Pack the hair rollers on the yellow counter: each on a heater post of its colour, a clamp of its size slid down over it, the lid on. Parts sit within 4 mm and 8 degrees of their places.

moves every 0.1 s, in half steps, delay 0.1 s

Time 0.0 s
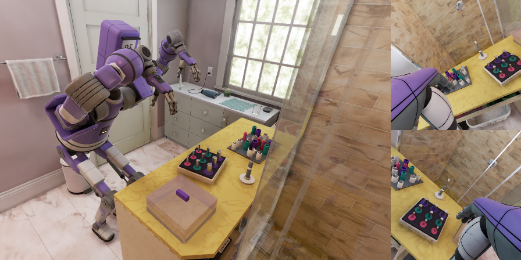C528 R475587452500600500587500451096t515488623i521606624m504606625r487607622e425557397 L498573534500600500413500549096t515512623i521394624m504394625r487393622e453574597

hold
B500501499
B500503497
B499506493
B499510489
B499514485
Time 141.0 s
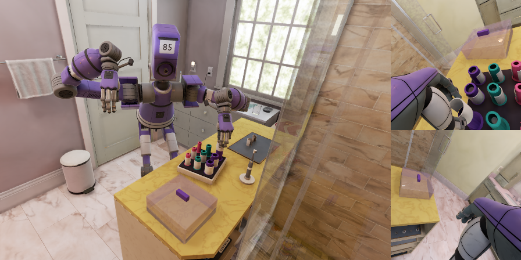C528 R424587450500600500516500401096t515488623i521606624m504606625r487607622e358581480 L544628453500600500484500599032t515475624i524429625m507428625r489456555e582606535

L500536500
L500540500
L500542500
L500542500t501489498i499506499m499505499
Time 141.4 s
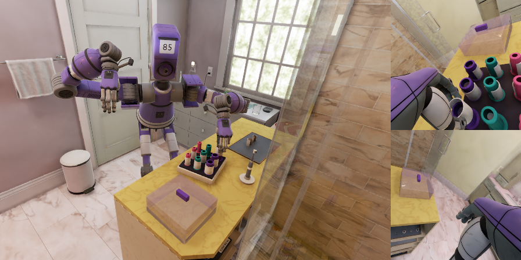C528 R424587450500600500516500401096t515488623i521606624m504606625r487607622e358581480 L544635453500600500484500599032t515475624i524429625m507428625r489456555e582608536

L502540501t500496500i500502500m500502500
L500534500t500501500i500499500m500499500
L500522500t500501500i500499500m500499500
Lt500502500i500498500m500498500
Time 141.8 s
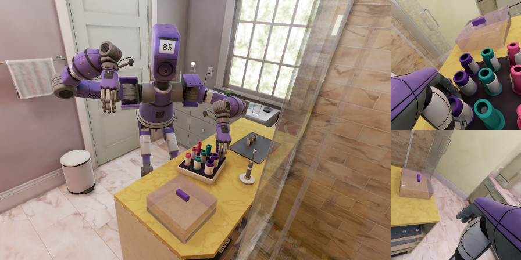C528 R424587450500600500516500401096t515488623i521606624m504606625r487607622e358581480 L544642453500600500484500599035t515477624i524428625m507427625r489456555e583611537

Lt500502500i500497500m500498500
Lt500507500i500494500m500494500r500501502
Lm500496500r500502505
Lm500498500r501503506
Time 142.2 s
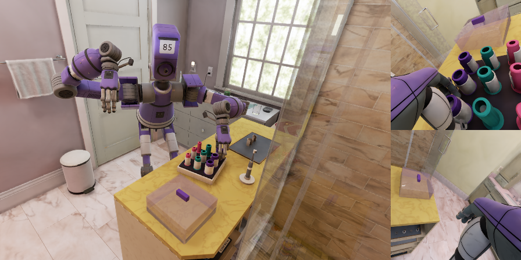C528 R424587450500600500516500401096t515488623i521606624m504606625r487607622e358581480 L544642453500600500484500599044t515481624i524423626m507423625r489457557e583611538

L500498500r501502507
L500482500i499500500
L500460500r500500504
L503430503500498500500
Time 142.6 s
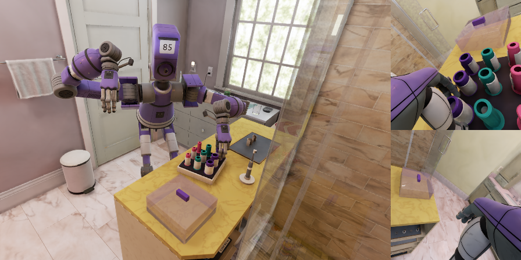C528 R424587450500600500516500401096t515488623i521606624m504606625r487607622e358581480 L544638453500600500484500599048t515484624i524422625m507422625r490460565e583610537

L508414507500494500500t500497500i500502500m500502500e501462490
L524434524500482500500t500495500i500505500m500505500
L544476544500468500500t500495500i500505500
L556504554500462500500t500500499i500501500m500501500
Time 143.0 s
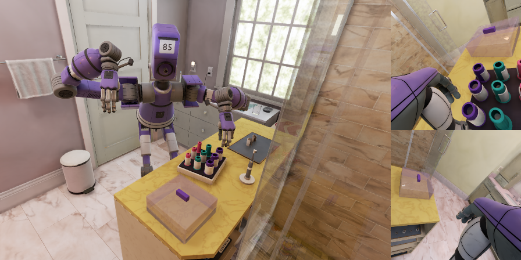C528 R424587450500600500516500401096t515488623i521606624m504606625r487607622e358581480 L549626458500600500471500596040t515480624i523426625m506426625r490460566e584604539

L561512555500460500500t500495500i500502500m500502500r500500499
L556512554501460498500t500499500m500501500r500501500
L558512556501460498500t500497500i500502500r500501500
L558512556500460500500t500501500m500501500r500500501
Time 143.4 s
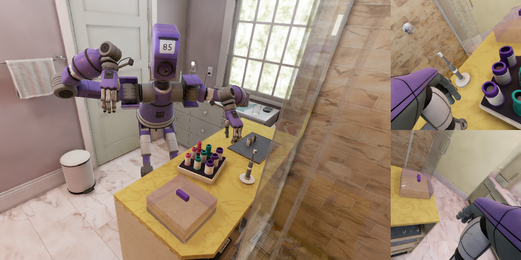C528 R424587450500600500516500401096t515488623i521606624m504606625r487607622e358581480 L561628469500600499445501584036t515478624i523428625m506427625r490460566e586603552

L558512556502460501500
L558512556502460501500t500501500
L556512554501460498500
L558514556501458498500
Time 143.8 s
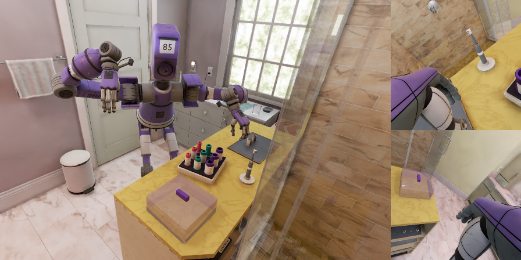C528 R424587450500600500516500401096t515488623i521606624m504606625r487607622e358581480 L573631481500600500423500564036t515479624i523428625m506428625r490460566e585602564

L558512556500460500500
L558512556500460500500
L558512556500460500500
L556512554501460498500
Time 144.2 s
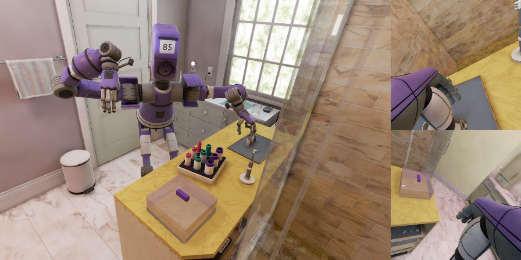C528 R424587450500600500516500401096t515488623i521606624m504606625r487607622e358581480 L585633492500600499408500540036t515479624i523428625m506428625r490460566e584599574

L558514556501460498500
L558514556500460500500
L558514556500460500500
L556516554500460500500e490494526
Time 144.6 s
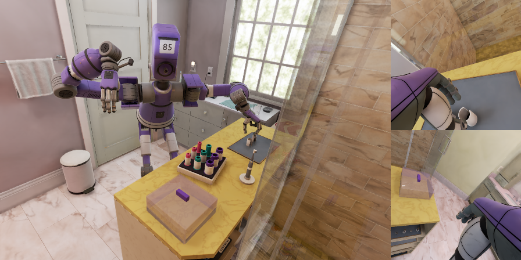C528 R424587450500600500516500401096t515488623i521606624m504606625r487607622e358581480 L595636503500600499401500515036t515479624i523428625m506428625r490460566e582597581

L553520552503462500500e493500520
L542524540500470500500
L529526528500480500500
L515518516501490498500
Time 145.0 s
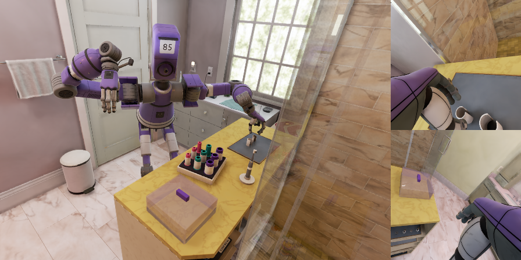C528 R424587450500600500516500401096t515488623i521606624m504606625r487607622e358581480 L606641513500600499401500489036t515479624i523428625m506428625r490460566e580596586

hold
hold
L498500499500500500500
hold
hold
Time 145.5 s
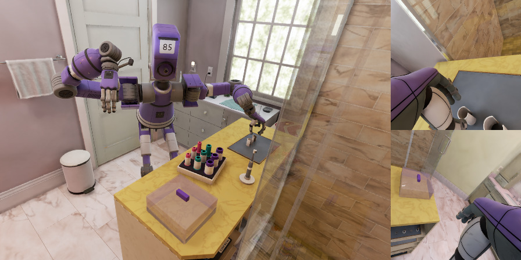C528 R424587450500600500516500401096t515488623i521606624m504606625r487607622e358581480 L607642514500600500401500488036t515479624i523428625m506428625r490460566e580595586

L501514498
L501528498t500498500i500503500m500502500
L500534500t500492500i500509500m500508500
L500528500t500489500i500512500m500511500
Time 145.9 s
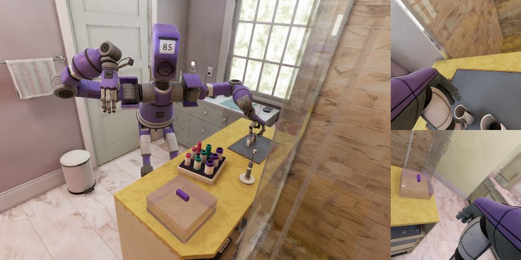C528 R424587450500600500516500401096t515488623i521606624m504606625r487607622e358581480 L607646513500600500401500488030t515476624i524432626m506431625r490460566e580596586

L500518500t500490500i500506500m500507500
Lt500501500i500501500m500505500
Lt501495498i500503499m500501499r500500499
Lt501489497i499507498m500504498r500500497
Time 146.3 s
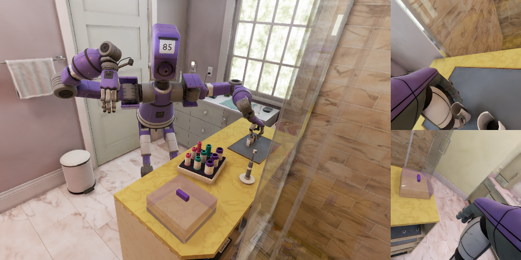C528 R424587450500600500516500401096t515488623i521606624m504606625r487607622e358581480 L607648513500600500401500488021t515472624i524437626m506437625r490460566e580596586

Lt501483495i499508497m499505497
L500498500r500500497
L497482497i499508498m500506498r500500497
L491462495500504500500m500507498r500500497
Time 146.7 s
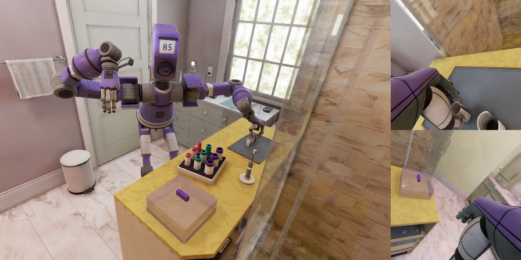C528 R424587450500600500516500401096t515488623i521606624m504606625r487607622e358581480 L607647513500600500401500488018t515470624i524438625m506437624r490460562e580596586

L473442485500514500500r500500497
L454432476500524500500
L440442466500532500500r500499497
L429456460500538500500
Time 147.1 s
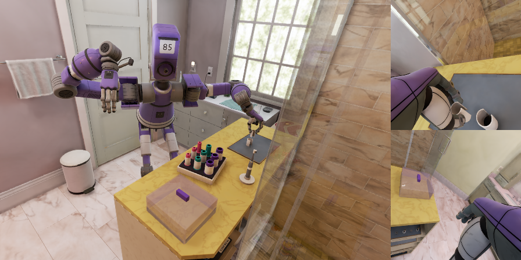C528 R424587450500600500516500401096t515488623i521606624m504606625r487607622e358581480 L598635509501600500400501503018t515470624i524438626m506437625r490459559e581596584

L426472457502540501500
L425480458502540501500r500499498
L425488458499538502500
L428490458499538502500
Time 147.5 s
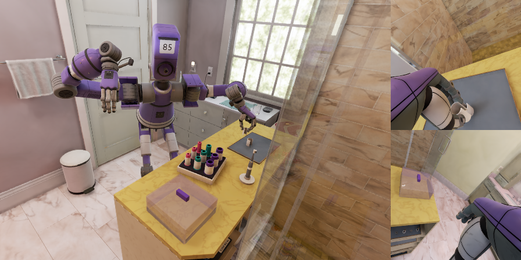C528 R424587450500600500516500401096t515488623i521606624m504606625r487607622e358581480 L583630500500600500405500531018t515470624i524438626m506437625r490458556e583597578

L426490457500540500500
L428490458500538500500
L425490458499538502500
L425490458500538503500e507506440
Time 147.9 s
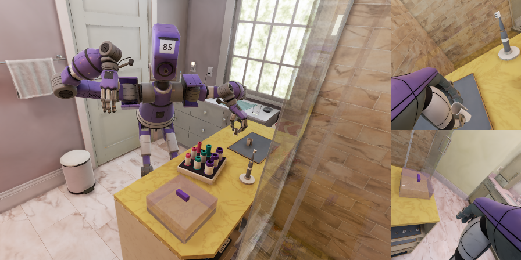C528 R424587450500600500516500401096t515488623i521606624m504606625r487607622e358581480 L567628491500600500417500556018t515470624i524438626m506437625r490458556e585600567

L428490458502538501500e506504439
L428490458500538500500e503504436
L425492458500540500500
L425490458499540502500
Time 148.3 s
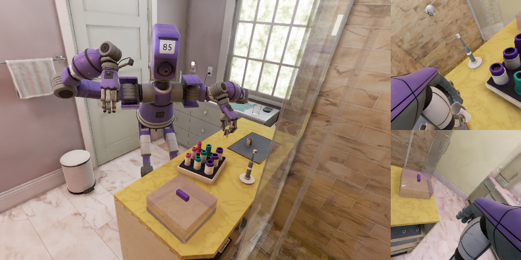C528 R424587450500600500516500401096t515488623i521606624m504606625r487607622e358581480 L552626482500600500436500577018t515470624i524438626m506437625r490458556e586601553

L426488457499540502500
L428490458500538500500t502485496i498509497r500499500
L426490460500538500500
L425492458500538500500
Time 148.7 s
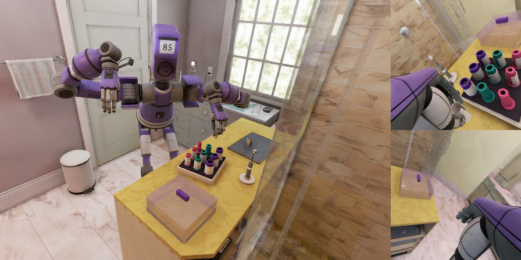C528 R424587450500600500516500401096t515488623i521606624m504606625r487607622e358581480 L536624474500600500460500592018t515470624i524438626m506437625r490457556e583603538

L429494460499538502500e479498439
L432498462499536502500
L448502471499528502500
L463508478500520500500
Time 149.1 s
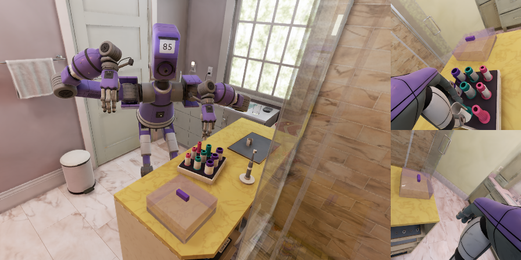C528 R424587450500600500516500401096t515488623i521606624m504606625r487607622e358580480 L522623466500600500484500599018t515471624i524438626m506437625r490457556e579603526

L481506489
hold
L500500500499500502500
hold
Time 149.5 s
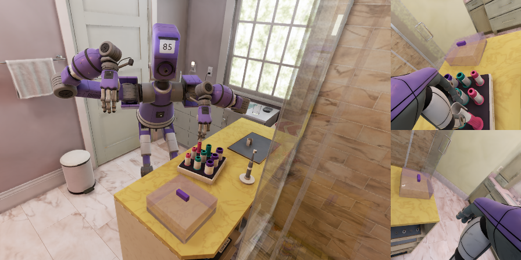C528 R424587450500600500516500401096t515488623i521606624m504606625r487607622e358580480 L520624464500600500488500599018t515471624i524438626m506437625r490457556e578604524

hold
hold
L500504500
L500508503
L500516503
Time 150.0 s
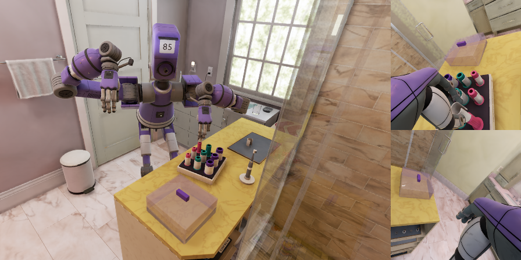C528 R424587450500600500516500401096t515488623i521606624m504606625r487607622e358580480 L520625465500600500488500599018t515471624i524438626m506437625r490457556e578604525

L500520500
L500526500
L500530500
L500536500
